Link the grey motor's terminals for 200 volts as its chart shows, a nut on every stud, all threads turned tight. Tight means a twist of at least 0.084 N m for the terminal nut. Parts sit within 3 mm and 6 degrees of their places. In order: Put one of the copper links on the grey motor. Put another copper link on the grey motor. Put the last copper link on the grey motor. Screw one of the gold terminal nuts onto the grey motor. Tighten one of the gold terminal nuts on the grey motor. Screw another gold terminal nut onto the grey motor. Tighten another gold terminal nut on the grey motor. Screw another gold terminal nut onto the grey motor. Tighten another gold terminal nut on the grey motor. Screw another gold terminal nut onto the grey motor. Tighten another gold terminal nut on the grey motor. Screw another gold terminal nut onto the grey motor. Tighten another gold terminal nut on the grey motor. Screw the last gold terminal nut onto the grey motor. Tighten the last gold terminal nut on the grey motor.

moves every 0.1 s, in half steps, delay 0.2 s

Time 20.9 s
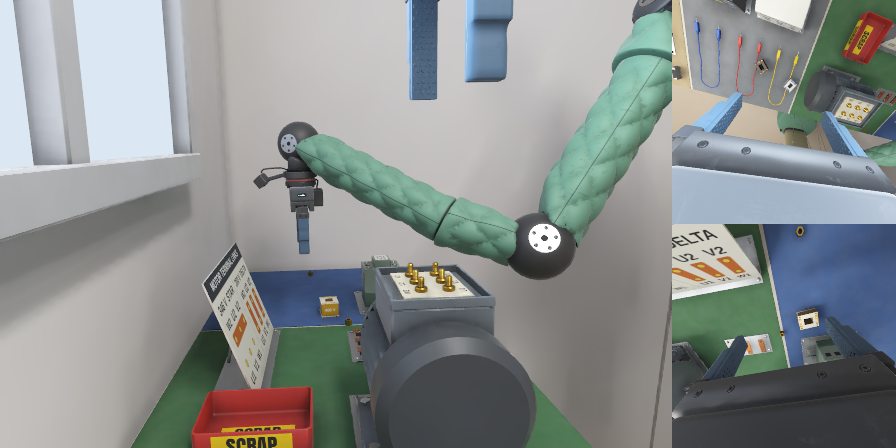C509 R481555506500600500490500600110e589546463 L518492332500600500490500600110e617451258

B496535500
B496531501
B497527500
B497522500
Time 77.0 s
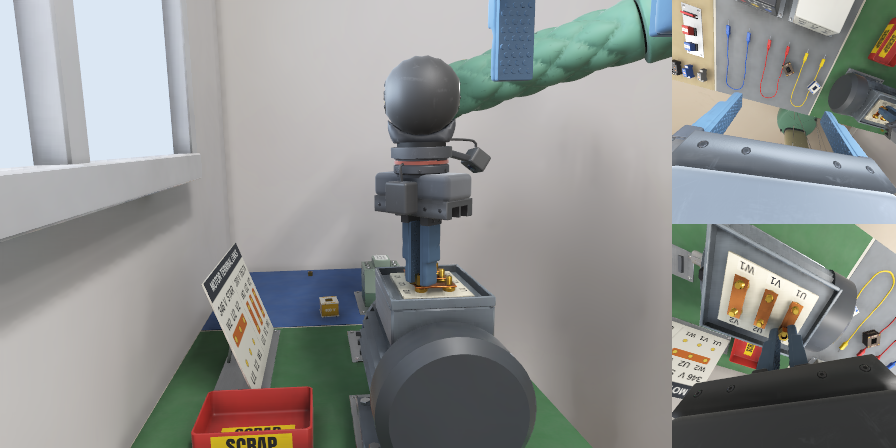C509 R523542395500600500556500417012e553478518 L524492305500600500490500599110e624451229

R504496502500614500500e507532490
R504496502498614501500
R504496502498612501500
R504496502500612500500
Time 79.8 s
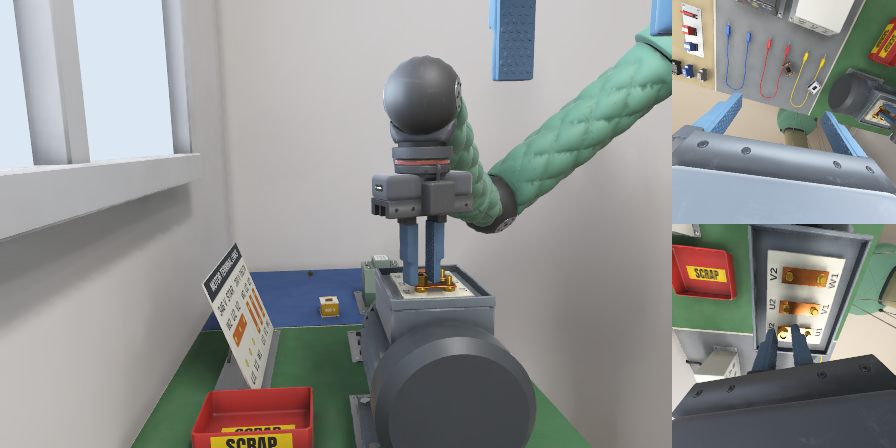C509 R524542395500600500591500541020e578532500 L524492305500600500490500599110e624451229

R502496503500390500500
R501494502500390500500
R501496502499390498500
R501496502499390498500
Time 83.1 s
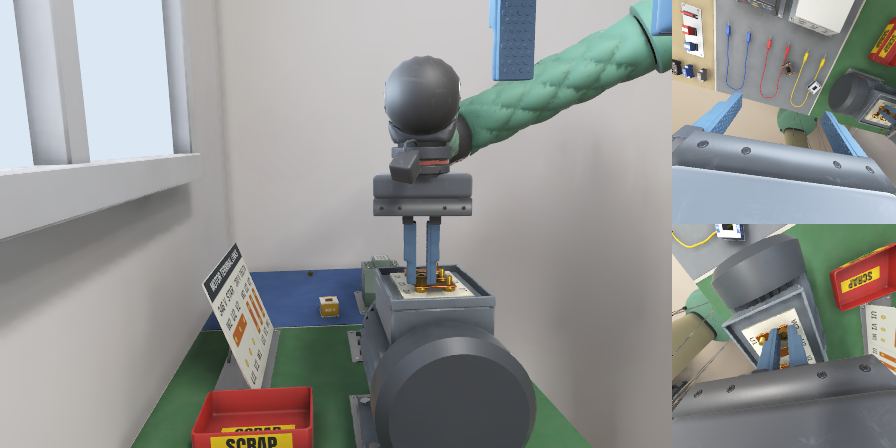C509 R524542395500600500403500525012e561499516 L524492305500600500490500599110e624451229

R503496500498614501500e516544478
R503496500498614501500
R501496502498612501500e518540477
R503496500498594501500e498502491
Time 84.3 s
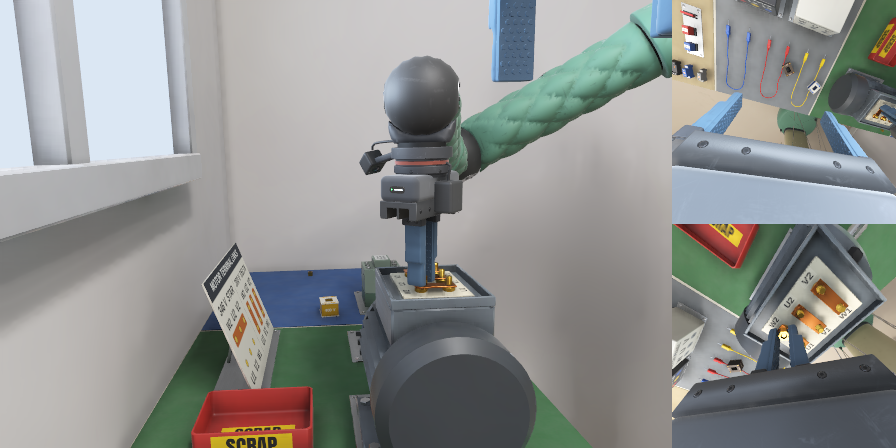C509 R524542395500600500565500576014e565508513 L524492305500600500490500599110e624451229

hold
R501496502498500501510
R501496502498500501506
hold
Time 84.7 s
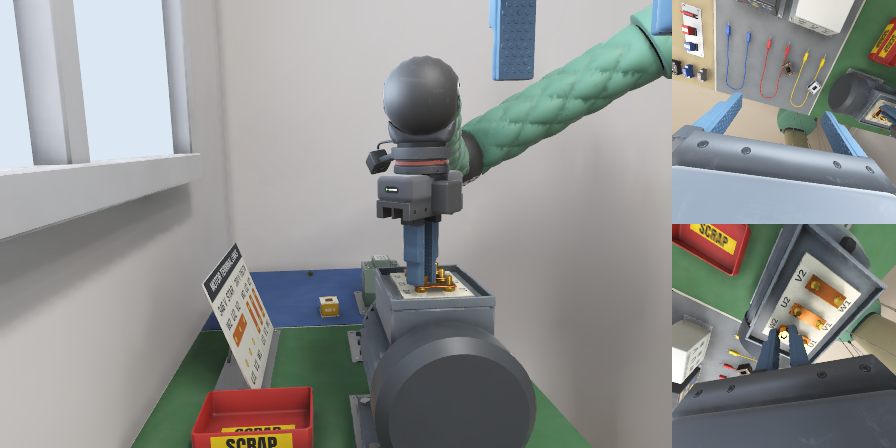C509 R524542395500600500570500571014e565509513 L524492305500600500490500599110e624451229

R504498502500500500500
R505482506500498500500
R508454511500492500500e476454508
R518440534500480500500e476428538
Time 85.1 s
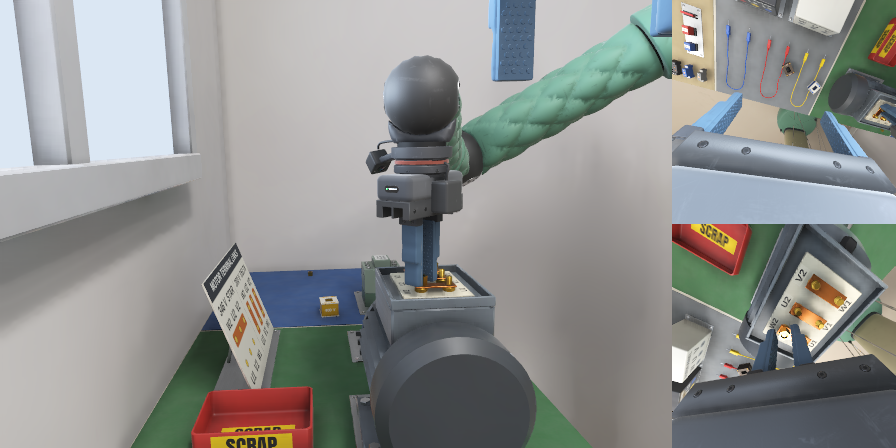C509 R524542395500600500570500571020e565509513 L524492305500600500490500599110e624451229

R532450571500462500500e499440570
R544472594500452500504e524464587
R545488596500452500500e534476587
R545496591499452498500
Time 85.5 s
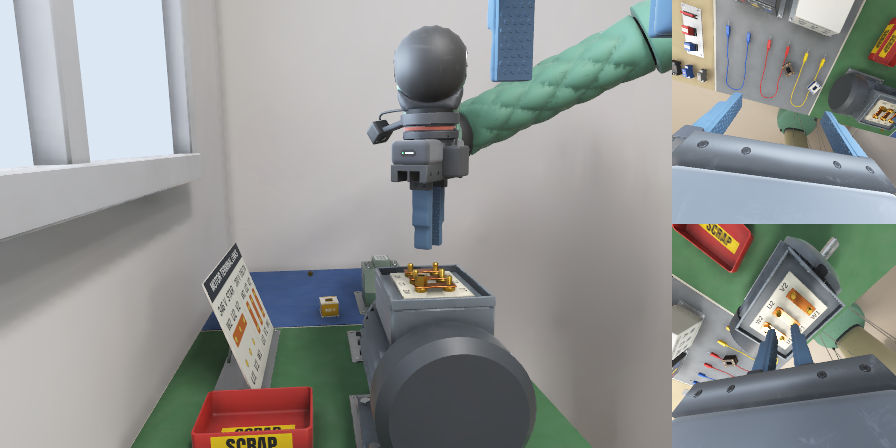C509 R528532405500600500555500584020e563498523 L524492305500600500490500599110e624451229

R545502588500452497500
R543506585502456499500
R541510586500456500500
R542512588500454500500
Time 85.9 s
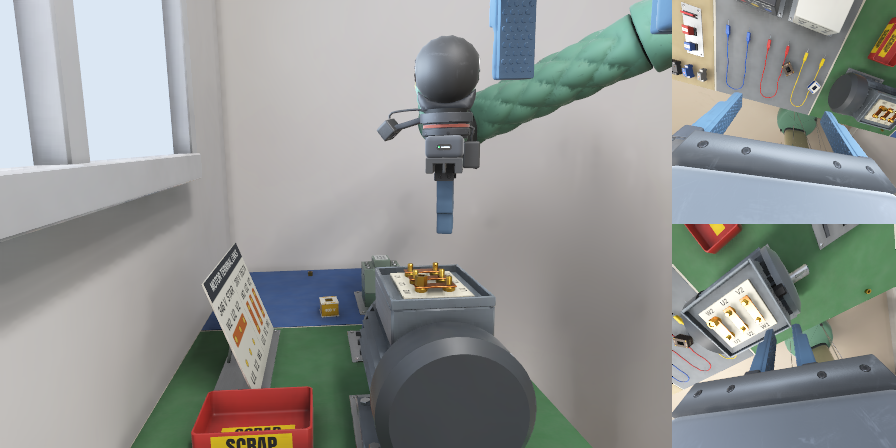C509 R538532424500600500522500598024e572493542 L524492306500600500490500599110e624451229

R544514587500454500500
R542520588502454499500
R542526584502456499500e557470567
R540532585500454500500
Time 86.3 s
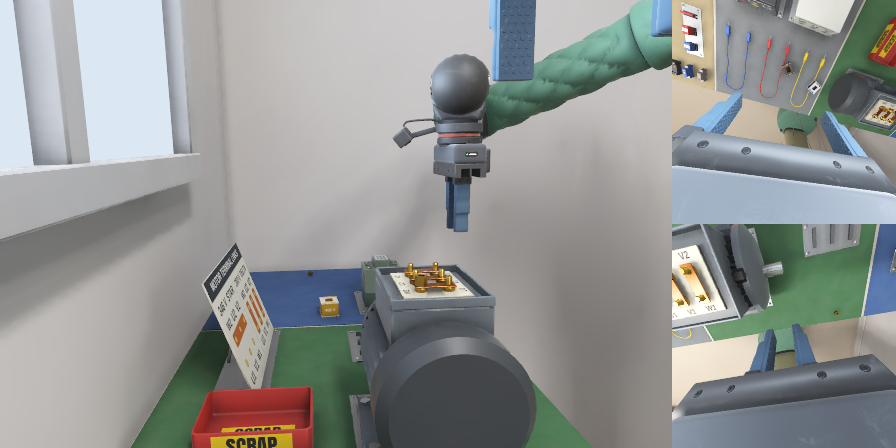C509 R547535443500600500488500599024e586488561 L524492305500600500490500599110e624451229

R542540588500450500500
R544552587500446500500
R544566587500442500500
R540580582500442500500
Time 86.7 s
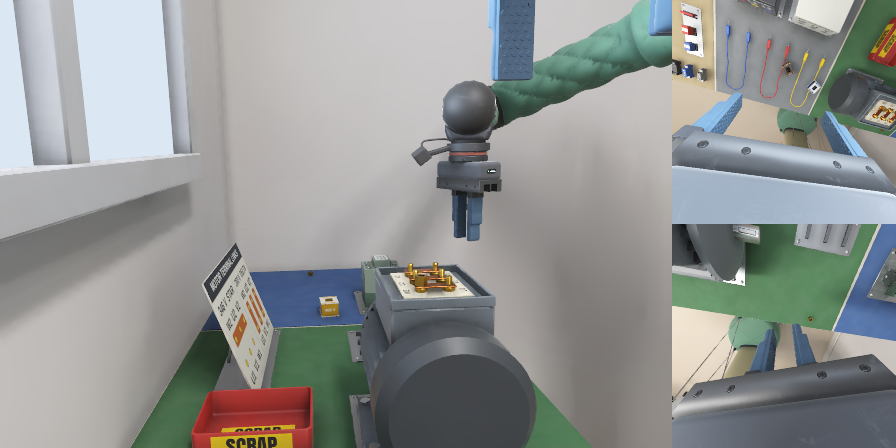C509 R555544461500600500454500589024e601481576 L524492306500600500490500599110e624451229

R535592571500444500500
R529596556502450499500
R522598543500458500500e519510506
R514588529500470500500e506516498
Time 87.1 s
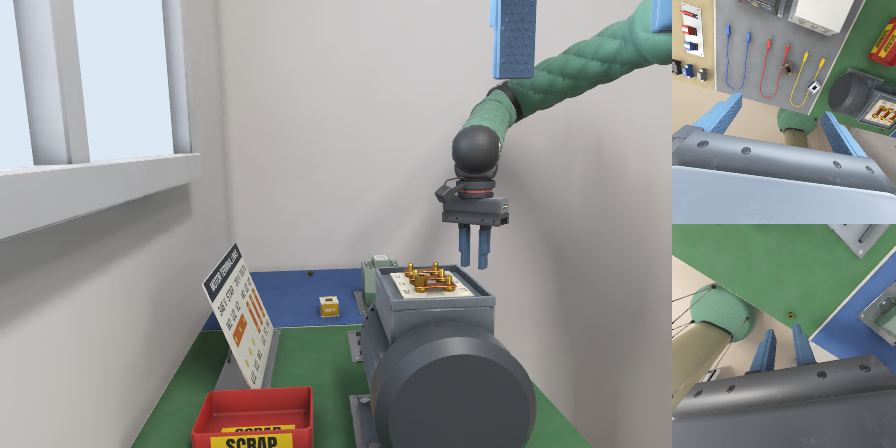C509 R563562478500600500421500561024e617477587 L524492306500600500490500599110e624451229

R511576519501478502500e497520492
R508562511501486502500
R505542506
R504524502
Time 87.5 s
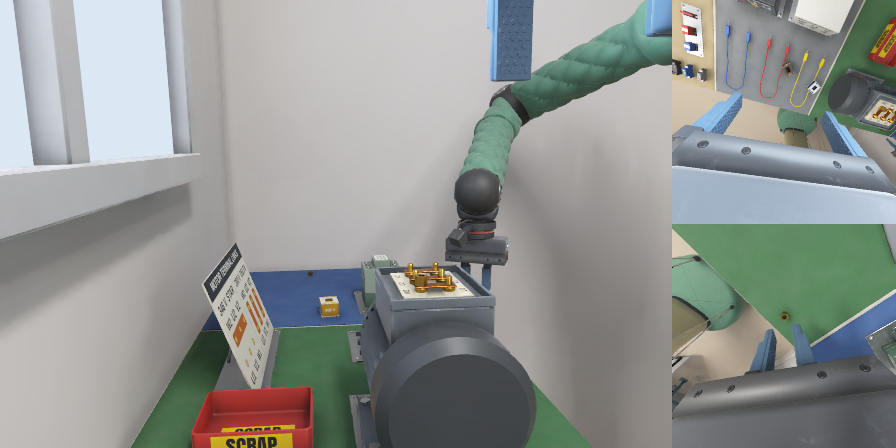C509 R566581484500600500410500543024e621479588 L524492306500600500490500599110e624451229

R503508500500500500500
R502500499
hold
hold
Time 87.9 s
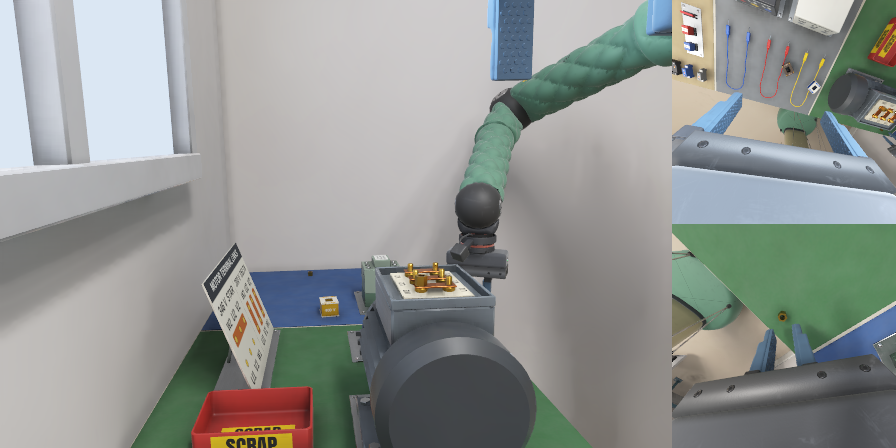C509 R567586484500600500409500542024e621481587 L524492306500600500490500599110e624451229

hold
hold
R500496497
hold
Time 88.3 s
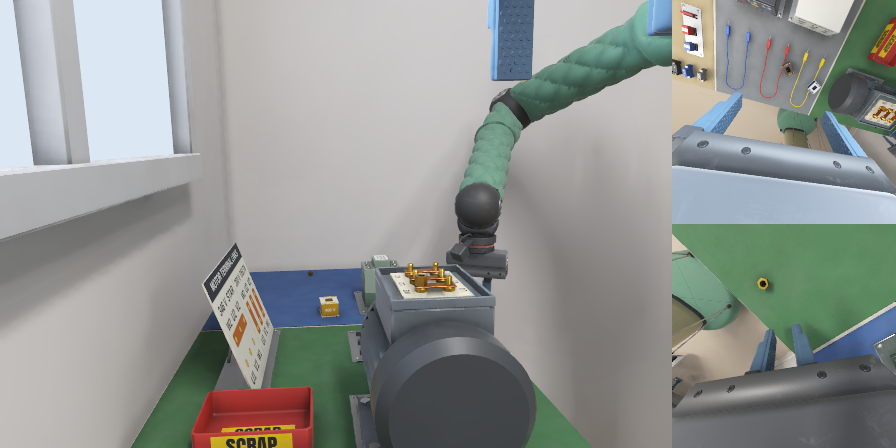C509 R566586484500600500409500542024e620481587 L524492306500600500490500599110e624451229

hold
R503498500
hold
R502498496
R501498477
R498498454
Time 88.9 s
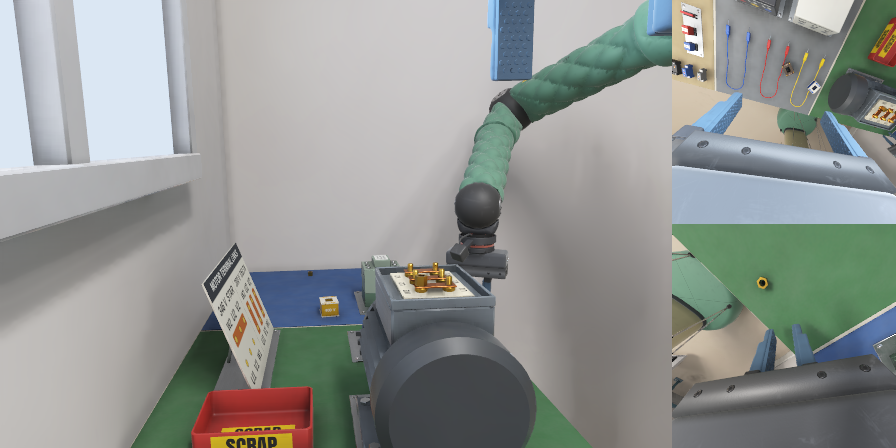C509 R566586484500600500409500542024e620481587 L524492306500600500490500599110e624451229

R496498434
R494496425
R498496447
R501498477
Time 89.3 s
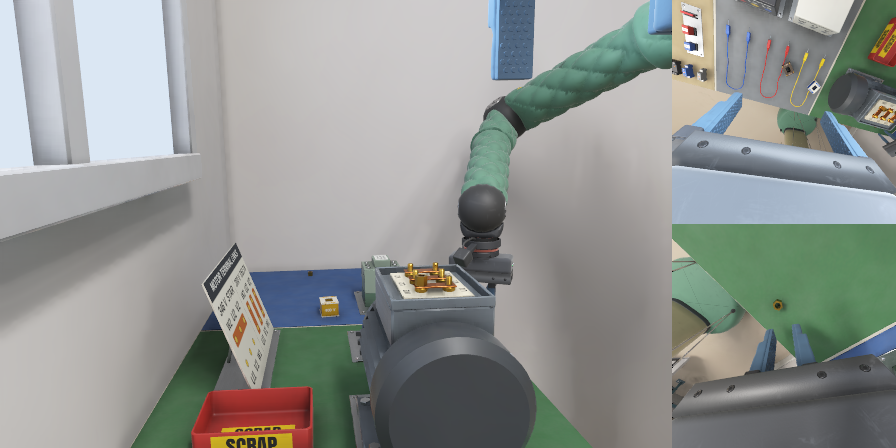C509 R565586473500600500409500542024e615487582 L524492306500600500490500599110e624451229

R504498495
hold
hold
hold
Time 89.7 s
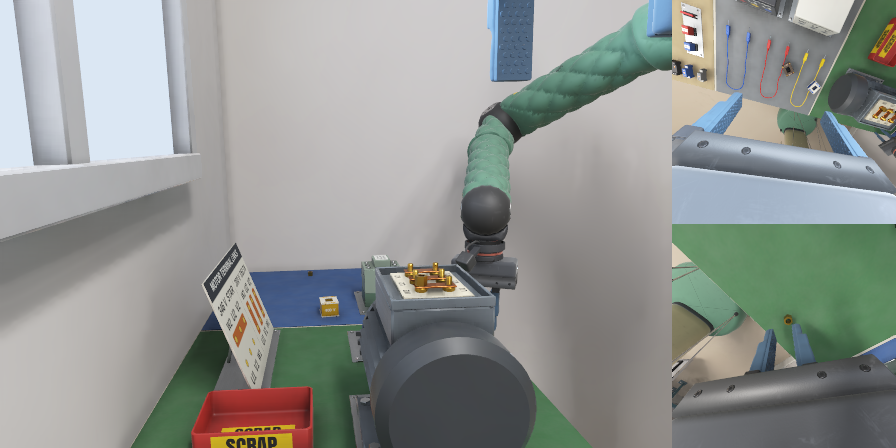C509 R565586468500600500409500542024e611491578 L524492306500600500490500599110e624451229

hold
R500498500
hold
R498504501
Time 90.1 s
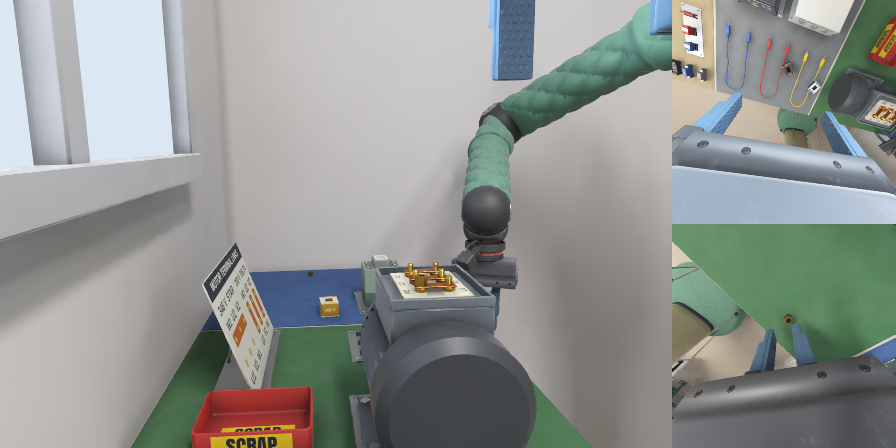C509 R565586468500600500409500542024e611491578 L524492306500600500490500599110e624451229

R491514502500502500500
R490526503
R494536502
R500536500
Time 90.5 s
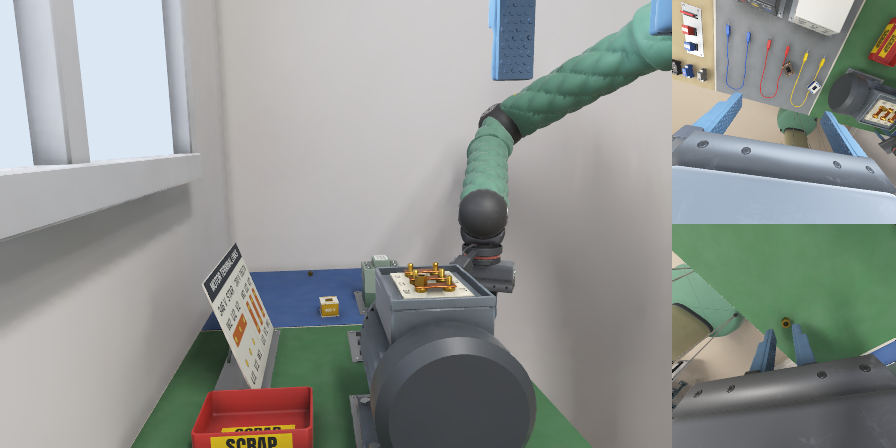C509 R563588468500600500410500543024e610492578 L524492306500600500490500599110e624451229

R503528500
R503516500500500500476
hold
hold
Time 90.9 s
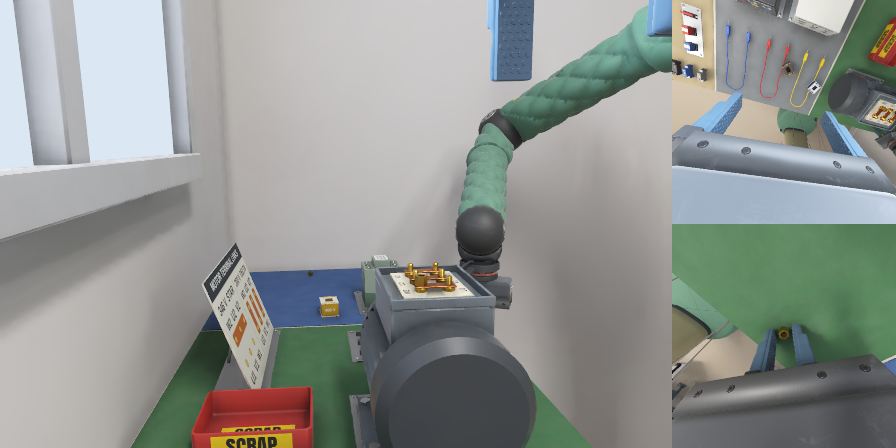C509 R563596468501600500410501543024e610495576 L524492306500600500490500599110e624451229

hold
hold
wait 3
R503466500500490503500e488482501
R502434499500476503500
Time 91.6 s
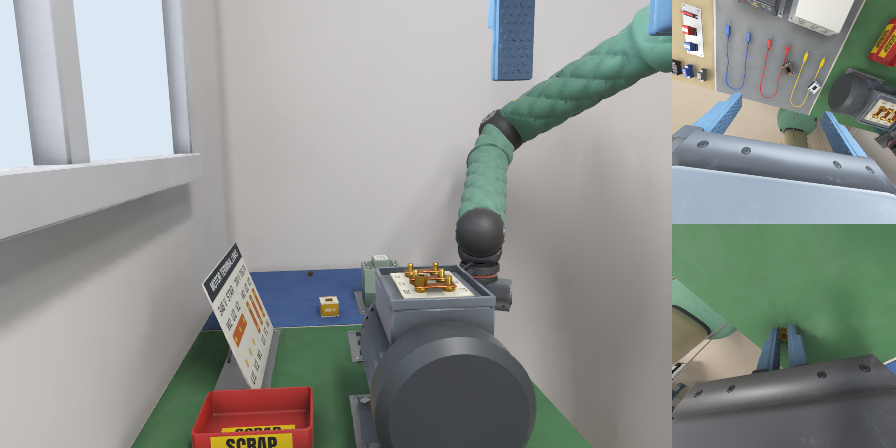C509 R563596468501600500410501543012e610495576 L524492306500600500490500599110e624451229

R498406497500450500500
R496394491500426497500
R491394484502418499500
R489406478500422500500
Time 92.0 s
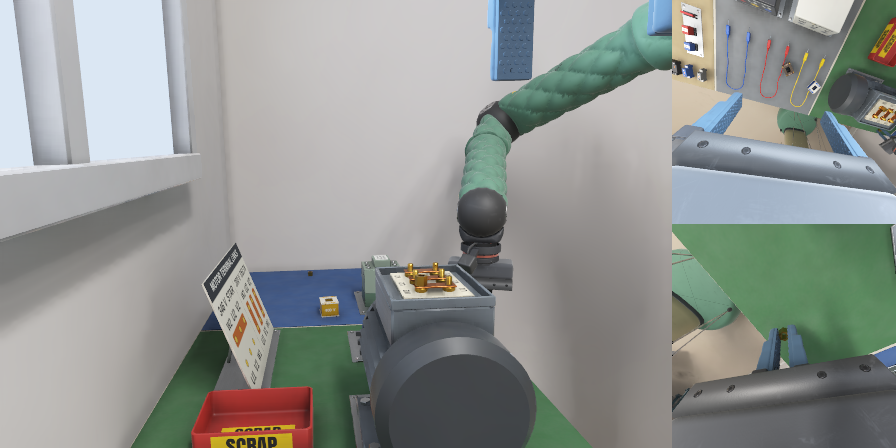C509 R563584467499600500403500524012e609489578 L524492306500600500490500599110e624451229

R486412471500426500500
R480414465500426500500e452470478
R476420458500424500500e443472470
R472426451500424500500
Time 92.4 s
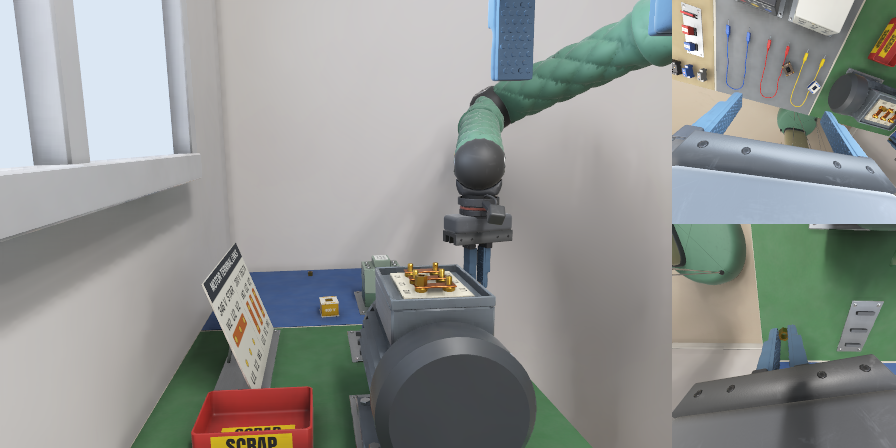C509 R560563463500600500406500466012e603480578 L524492306500600500490500599110e624451229

R469432444500426500500
R463438440500426500500
R461448434500426500500
R458454429500424500500
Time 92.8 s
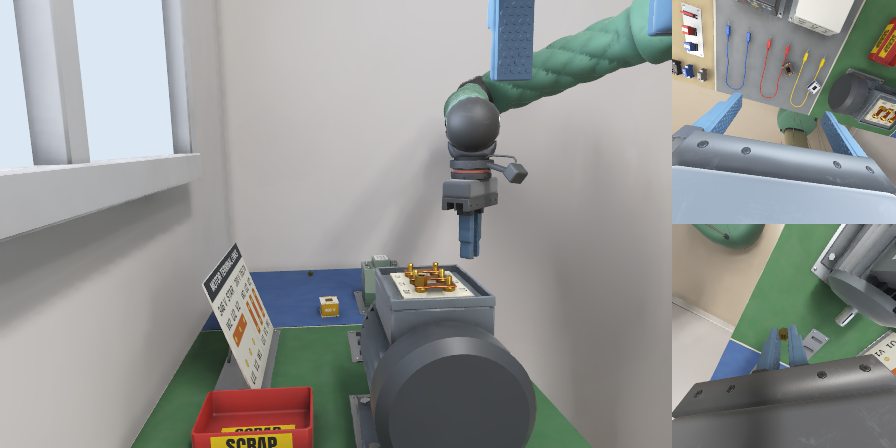C509 R554547452500600500439500421012e592474572 L524492306500600500490500599110e624451229

R454460424500420500500e423482425
R450464415498416501500
R444470407498412501500
R445480404500414500500
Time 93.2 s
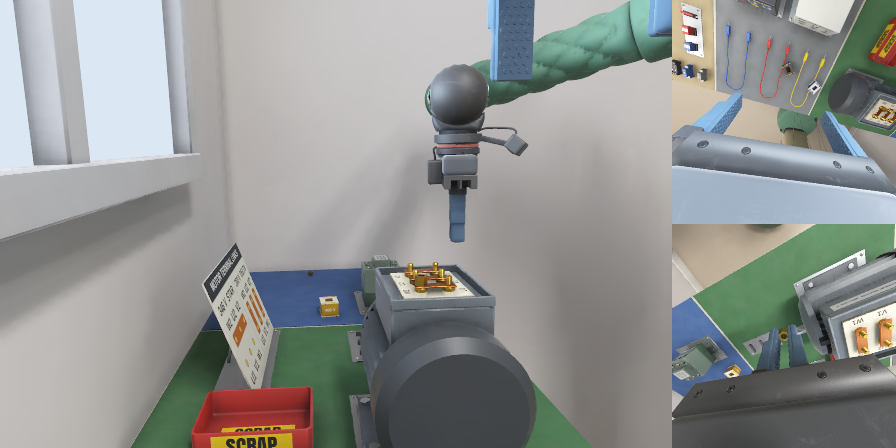C509 R544538437501600500492500400012e577471559 L524492306500600500490500599110e624451229

R446490410500424503500
R452502418500436503500
R460510435498452501500
R469512451498468501500
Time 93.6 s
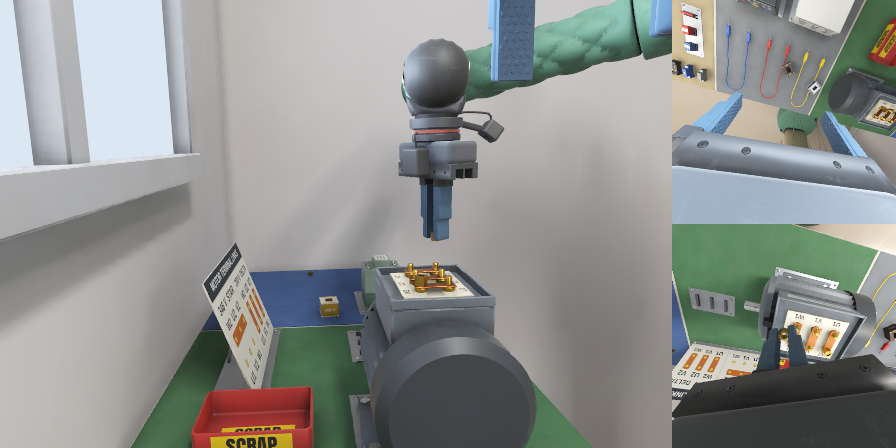C509 R531533417500600500552500414012e561468539 L524492305500600500490500599110e624451229

R480514470498482501500
R490516483
R498510494
Re494500485
